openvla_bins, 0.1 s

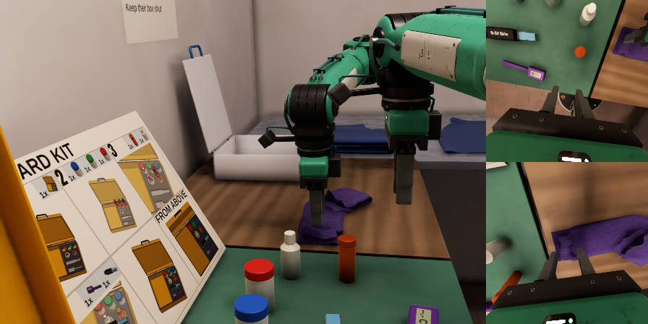R 141 96 906, 10 94 33, 22 -35 91, 40. L 228 40 690, 5 96 27, 22 -28 94, 35. Base. Camera 1223, -6 -96 -28

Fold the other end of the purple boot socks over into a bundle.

128 129 125 128 128 129 95 128 128 128 128 128 128 80 128 128 128
